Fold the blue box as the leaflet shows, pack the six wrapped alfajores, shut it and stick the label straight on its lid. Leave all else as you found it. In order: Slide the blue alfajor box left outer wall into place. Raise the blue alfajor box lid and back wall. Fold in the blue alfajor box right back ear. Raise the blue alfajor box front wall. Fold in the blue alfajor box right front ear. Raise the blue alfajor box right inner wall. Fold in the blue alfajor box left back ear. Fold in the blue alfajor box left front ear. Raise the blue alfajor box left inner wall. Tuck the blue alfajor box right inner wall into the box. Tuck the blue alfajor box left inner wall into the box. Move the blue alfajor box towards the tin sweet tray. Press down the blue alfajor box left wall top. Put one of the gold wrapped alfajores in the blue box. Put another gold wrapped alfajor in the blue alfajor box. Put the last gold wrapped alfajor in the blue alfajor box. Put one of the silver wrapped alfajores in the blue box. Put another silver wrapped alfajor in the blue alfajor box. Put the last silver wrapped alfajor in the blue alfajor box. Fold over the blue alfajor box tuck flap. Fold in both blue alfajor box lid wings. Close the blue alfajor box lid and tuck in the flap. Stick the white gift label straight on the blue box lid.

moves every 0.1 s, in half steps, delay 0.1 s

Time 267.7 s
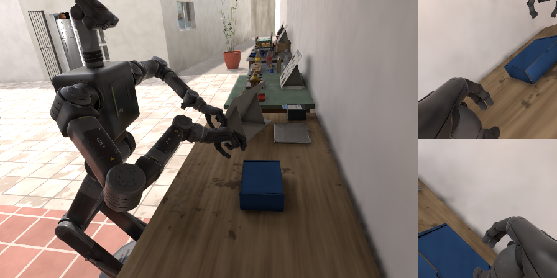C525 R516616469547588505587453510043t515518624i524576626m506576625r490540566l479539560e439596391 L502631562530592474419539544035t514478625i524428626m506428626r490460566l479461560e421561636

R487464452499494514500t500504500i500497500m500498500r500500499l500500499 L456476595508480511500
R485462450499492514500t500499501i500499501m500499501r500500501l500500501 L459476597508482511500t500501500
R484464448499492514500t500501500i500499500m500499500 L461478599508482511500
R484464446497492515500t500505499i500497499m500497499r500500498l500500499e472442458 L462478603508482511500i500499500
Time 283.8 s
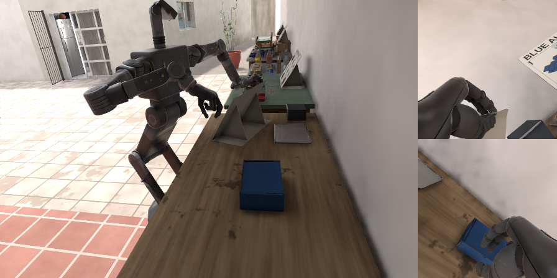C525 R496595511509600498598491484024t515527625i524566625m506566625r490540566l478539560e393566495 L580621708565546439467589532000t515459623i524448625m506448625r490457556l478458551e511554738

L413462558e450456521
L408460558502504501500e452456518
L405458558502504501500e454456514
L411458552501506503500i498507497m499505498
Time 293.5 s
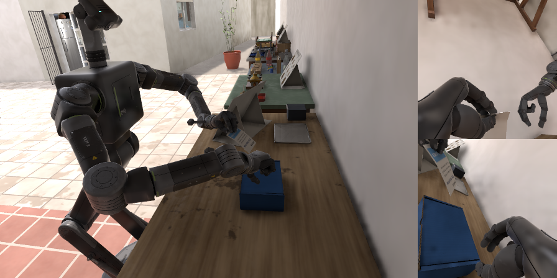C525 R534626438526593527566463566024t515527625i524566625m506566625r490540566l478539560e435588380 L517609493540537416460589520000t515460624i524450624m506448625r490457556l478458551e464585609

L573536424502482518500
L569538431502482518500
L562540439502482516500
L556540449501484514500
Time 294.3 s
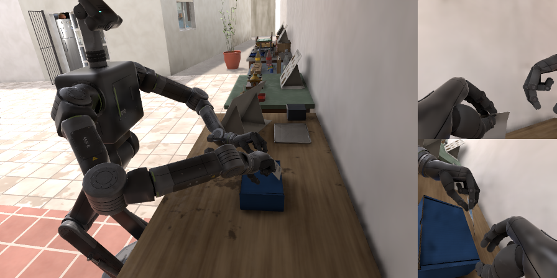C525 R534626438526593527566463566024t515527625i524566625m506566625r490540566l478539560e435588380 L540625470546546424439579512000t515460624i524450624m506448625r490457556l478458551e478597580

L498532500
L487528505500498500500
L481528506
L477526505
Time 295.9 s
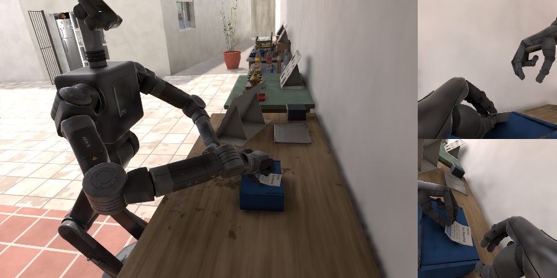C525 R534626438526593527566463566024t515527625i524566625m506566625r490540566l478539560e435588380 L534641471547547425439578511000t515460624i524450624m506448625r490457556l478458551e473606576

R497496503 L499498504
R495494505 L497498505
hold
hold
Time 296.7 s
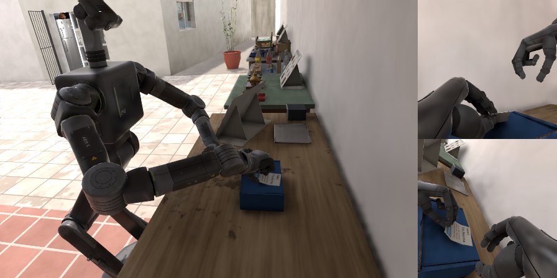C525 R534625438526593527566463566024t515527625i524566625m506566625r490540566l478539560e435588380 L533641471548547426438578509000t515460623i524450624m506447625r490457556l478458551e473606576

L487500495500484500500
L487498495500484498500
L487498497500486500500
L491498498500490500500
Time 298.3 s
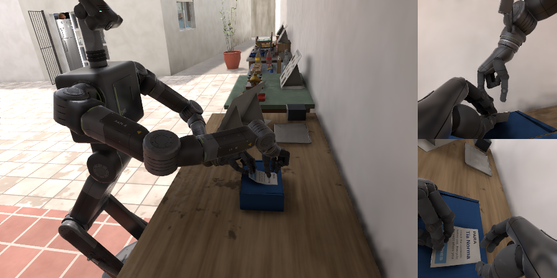C525 R548636460499600501567500575022t515528625i523565625m506565625r490540566l478539560e463581408 L530641470558547434438578500000t515460623i524450624m506447625r490457556l478458551e469611573

R511540541
R504534528
R501528514500500498500 Lt502492498i498505498m500503499
R498518502 Lt501497499i499502499m500501499
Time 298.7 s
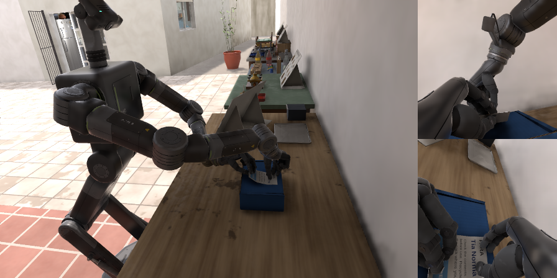C525 R551644467498600499567502575022t515528625i523565625m506565625r490540566l478539560e466584418 L530641470558547434438578500000t515460623i524450624m506447625r490457556l478458551e469611573

R498514500 Lt500501500i500499500m500499500
R498510498 Lt500501500
Lt500502500i500498500m500498500
Rm500502501 Lt500502500i500497500m500497500
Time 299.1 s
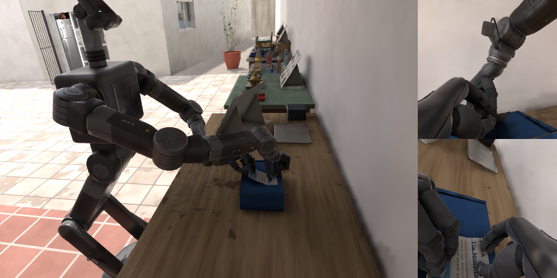C525 R551645468499600499566501575021t515528625i523564625m506564625r490540566l478539560e466585420 L530641470558547434438578500000t514461624i523449625m506446625r490457556l478458551e469611573

Ri501502501 Lt500507500i501492500m500493500r500501501l500501501
Rm500503501 Lt501514500i501486501m500488500r500501502l500500503
Rt499501499i501503501 Lt501522500i500482501m500484500r500502506l500501504
Lt502523499i500484501m500486500r500501504l501502506
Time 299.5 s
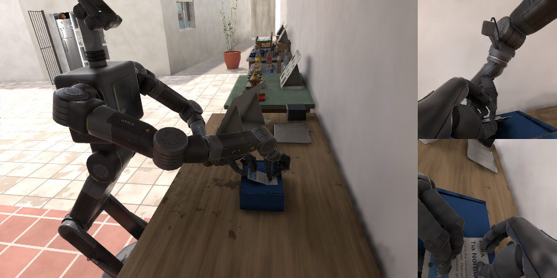C525 R551645468499600499567501575021t516528625i524563625m506564625r490540566l478539560e467585420 L530641471559547434438578500019t514471624i524437625m506436625r490458557l478458553e469611573

Ri500504501m500503501 Lt503519499r500501506
Ri500505501 Lt504514499i500496500r500501505l500500502
Rt500499500 Lr500501503l500500502
Ri500506501m500503501 Lt504510500r500500502
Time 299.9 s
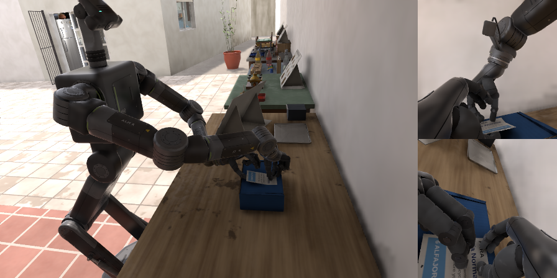C525 R551645468499600499566501575020t515529624i524563625m506565625r490540566l478539560e466585420 L531640471559546434438579500045t513486623i524425626m506425625r490460565l478460558e469611573

Rm501504501 L491502498t504508500r500500501
Ri500506501 Lt505507501l501501501
Ri500506502 L491500498
Ri500505501m500502501 L493498497t504506501
Rt501505499i500500501m500499500r500500498l501500499 Lt501503500
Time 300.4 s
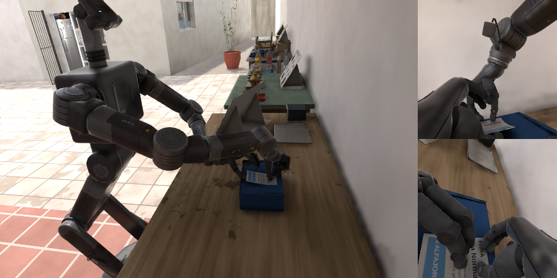C525 R551645468499600499566501575022t515528624i523565625m507566625r490540566l478539560e466585420 L530640470558547434438578500048t518489624i524425626m506425625r490460566l479461560e469611573

Ri500499499m499497499r500500497l501500497 L500496500t499501500
Ri500499500r500500497 L500494500t498499500
Rt500497501i501502501m500500501r500500502l500500501 L500492500t498498501
Rr500500502 L500492498t498495500
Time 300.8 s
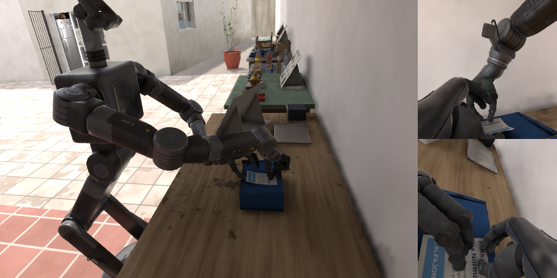C525 R551646468499600500566501575016t515533623i523563624m506564624r490540563l479539557e466585420 L530640471558547434437578500050t518490624i524425626m506425625r490460566l479461560e469611574

Ri501504501m500502501 L498490498t498493500
Ri501504501r500500501 L496490499
L482490504t499496500
Rt500498500 L464492506
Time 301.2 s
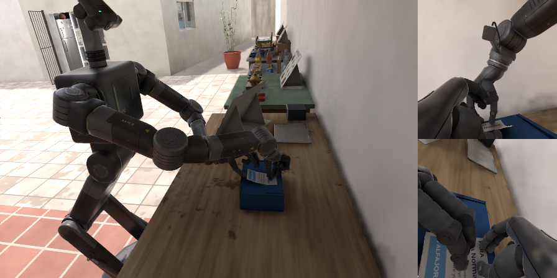C525 R551645468500600499567501575020t515529624i524564625m506565625r490540566l479539559e466585420 L530639470558547434438578500043t515484624i524425626m506425625r490460566l479461560e469611574

Ri500504501m500502501 L447492510e488506521
L437490510e487506523
Rt500499501i500505502 L441490513e485504524
L450486513
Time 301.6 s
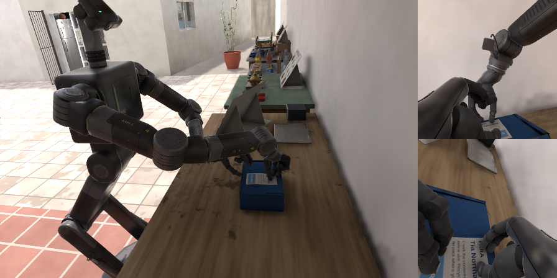C525 R551645468499600499567501575021t515528624i524564625m506565625r490540566l479539559e466585420 L521637472558547434438578500041t515482624i524425626m506425625r490460566l479461560e467611578

Rm501502501 L462484525
Rt500501500i501505501 L467480536
L476476550
Ri501506501m500501501 L481474551
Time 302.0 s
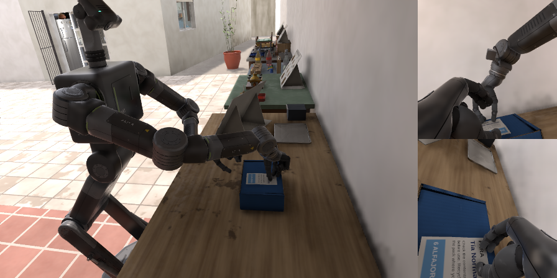C525 R551645468499600500567501575023t515527625i523564626m507566625r490540566l479539559e466585420 L513634477559547434438578500041t515482624i524425626m506425625r490460566l479461560e464611584

Rt500501499 L490482537
hold
hold
hold
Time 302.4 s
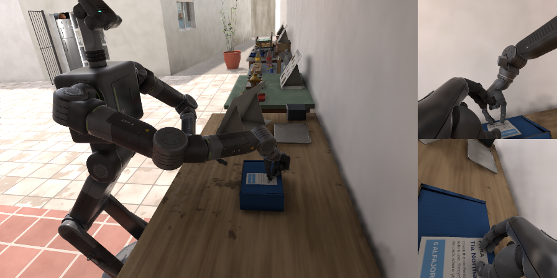C525 R551645468500600499567501575021t515529624i524565625m507566625r490540566l479539559e466585420 L510631484558547434438578500041t515482624i524425626m506425625r490460566l479461560e462608591

Ri501506501
hold
Ri501506501
L500500498
hold
Rm499501501
L500500500
hold
Rm500502501 L501498504
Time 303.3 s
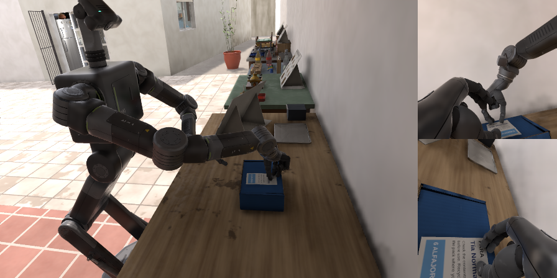C525 R551645468500600499566501575022t515529624i524566625m506565625r490540566l479539559e466585420 L511631484558547434438578500041t515482624i524425626m506425625r490460566l479461560e462609591

R489506498 L507494521506500501500
R484502500 L515488540512500499500
R472498502e492496471 L520484553516502500500e505454548
R464494504 L519484557518502500500e503450551
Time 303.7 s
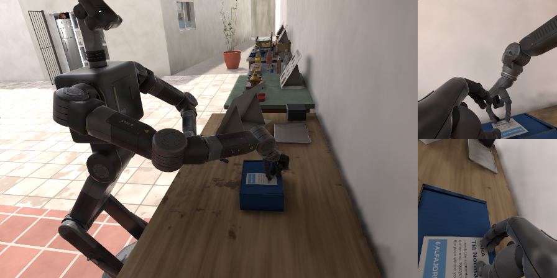C525 R550645468500600499567501575025t515529624i524569626m506567626r490540566l479539559e466585418 L513630489558550436438578504041t515482624i524425626m506425625r490460566l479461560e462606594

R460494505i500498500m500498500 L516484556518502498500e499450549
R464496504i499496499 L516484554518500498500
R468506503i499495499m500499499 L518484555518500498500
R474514502m500499499 L518486555516500498500
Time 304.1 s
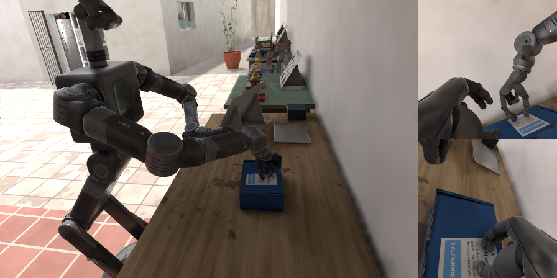C525 R543645469499600499567502575023t515529624i524567626m506566626r490540566l479539559e463585411 L516628500558557442438577514041t515482624i524425626m506425625r490460566l479461560e462597604

R482512504 L518486555516502497500
L516486552516502497500
L512490534511500495500
Rm501501501
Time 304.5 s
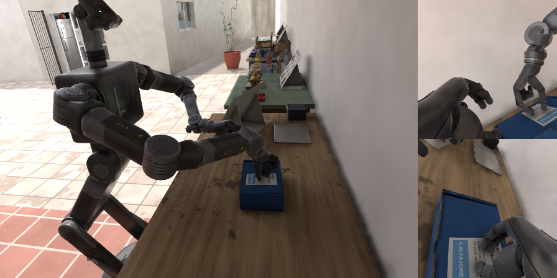C525 R541646469500600499567501575021t515529624i523565625m506565625r490540566l479539559e462586409 L520626511559562448440576523041t515482624i524425626m506425625r490460566l479461560e459589612

hold
Ri501501501 L498498498
hold
R487502499m500502501
R476494501i501502500m500502501
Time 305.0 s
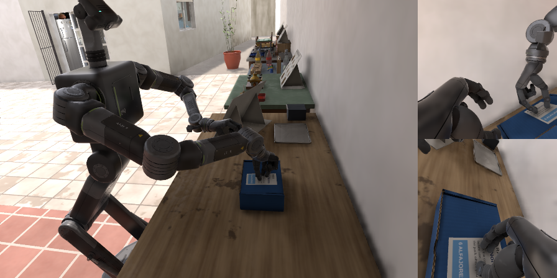C525 R541645469500600499567501574021t515529624i523564625m507565625r490540566l479539559e462586409 L520626512560562449440577523041t515482624i524425626m506425625r490460566l479461560e458587613

R466490502i501502500
R464490504i500501500
R466498503
R466512505i499499500m500499500
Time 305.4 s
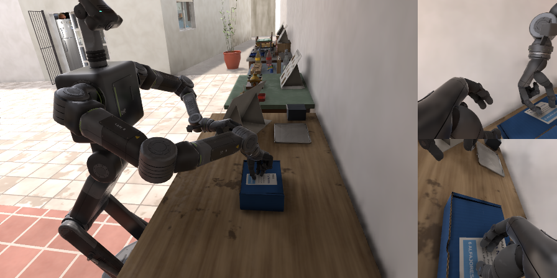C525 R535644470499600499567502575023t515529624i524566626m507566626r490540566l479539559e460586405 L520626512560562449440577523041t515482624i524425626m506425625r490460566l479461560e458587613

R474516502
R484510502
Rm500501500
hold
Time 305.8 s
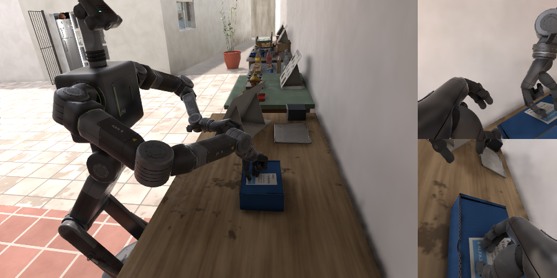C525 R532646471500600499567501575021t515529624i523566626m506565625r490540566l479539559e458587403 L520626512560562449440577523041t515482624i524425626m506425625r490460566l479461560e458587613

Ri501500500
R495504497 Lt500502500i500498500m500497500
R493488495 L498494502502500500500
R492470493 L497492507504500501500t500503500i500497500
R494452493 L498490509506500501500t500503500i500497500m500497500
R492448492t500499501 L496492509506498499500m500498500
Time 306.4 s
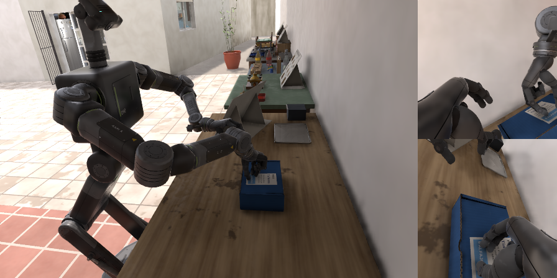C525 R531644470499600499567502575022t515529624i524566625m506566625r490540566l479539559e458586402 L521625512559563450440576524046t515484624i524423626m506422625r490460566l479461560e458587614

R489452486e497472478 L496492509506498499500t500504500i500496500m500496500
R487456478502502500500t500497500i500502500m500502500 L498492509506498499500t500502500i500498500m500498500
R481458471502504498500t500498500 L498492509506500499500t500505500i500495500m500496500
R477458462503506497500m500502500 L498492509508500498500t500502500i500498500m500498500
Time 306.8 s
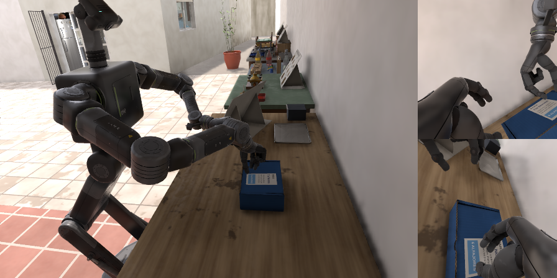C525 R529635468499600499567501574024t515527625i524566625m506566625r490540566l479539559e457581398 L520624515560564453440575526053t515487624i524419626m506419625r490460566l479461560e457585615

R471458453505508497500t500496500i500504500m500504500 L496492509t500505500i500495500m500495500
R467460446507508494500t500498500i499502500m500502500 L497490507506498499500t500502500i500498500m500498500
R464462438507510492500t500493500i499507500m500506500 L497492507506498499500t500506500i500495500m500495500
R460464431507512492500t500498500i500502500m500502500 L497492507506498499500
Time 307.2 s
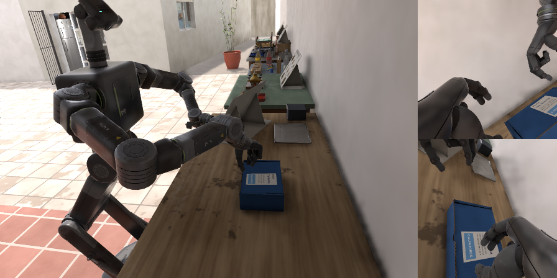C525 R525627460502600502570497571031t515524624i524570626m506570625r490540566l479539559e450578388 L520623517561566456440575529062t515491624i524414626m506414625r490460566l479461560e457583616

R454466424508514492500t500494500i500506500m500506500 L497496507
R449466419510516492500t500498500i500501500m500502500 L497496503502500500500
R446468412510518490500t500493500i500506500m500507500e402476436 L498498500
R448472411508518490500t500490500i500510500m500510500e399474442
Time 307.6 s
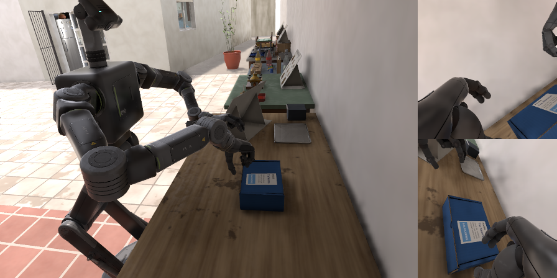C525 R517621446509599507576489564042t515519625i524575626m507575625r490540566l479539559e436576376 L520622518561567458440574531069t515496624i524411626m506411625r490460566l479461560e456582617

R464482440505510493500e433480466
hold
hold
hold
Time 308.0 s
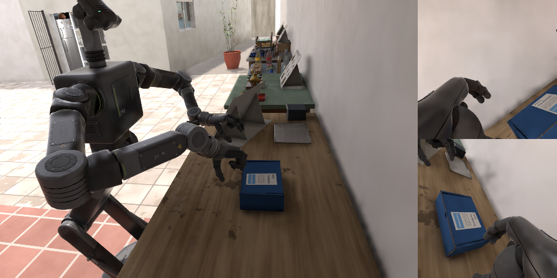C525 R509617434515598510580482557060t515509625i524585626m507585625r490540566l479539559e422572368 L520622517562567458441574531069t515496624i524411626m506411625r490460566l479461560e456582617

hold
hold
hold
R500498498 L496496501
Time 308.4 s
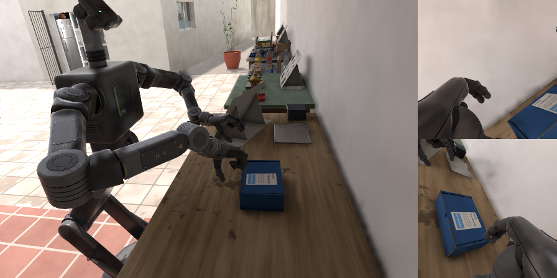C525 R510617434514599510580483557061t515509625i524585626m507585625r490540566l479539559e422572368 L520622518561567458441574531069t515496624i524411626m506411625r490460566l479461560e456582617

hold
R500498498
L500498500
hold
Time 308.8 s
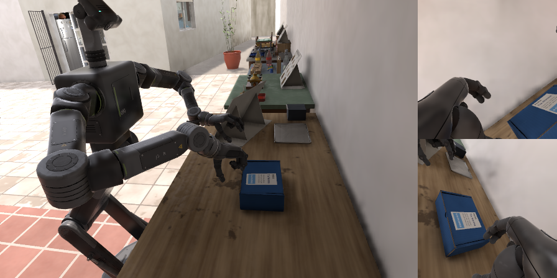C525 R510617434514599510580483557061t515509625i524585626m507585625r490540566l479539559e422572368 L520622518561567458441574531069t515496624i524411626m506411625r490460566l479461560e456582617

hold
hold
hold
hold
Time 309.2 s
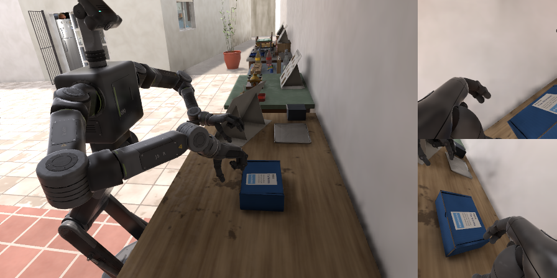C525 R510617434514599510580483557061t515509625i524585626m507585625r490540566l479539559e422572368 L520622518561567458441574531069t515496624i524411626m506411625r490460566l479461560e456582617

hold
hold
hold
hold
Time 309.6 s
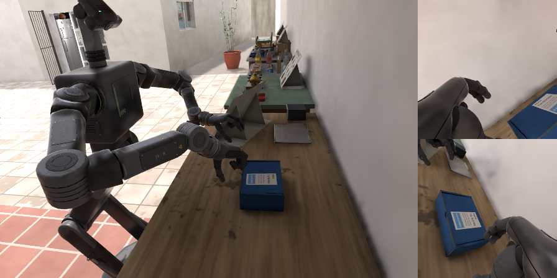C525 R510617434514599510580483557061t515509625i524585626m507585625r490540566l479539559e422572368 L520622518561567458441574531069t515496624i524411626m506411625r490460566l479461560e456582617

done
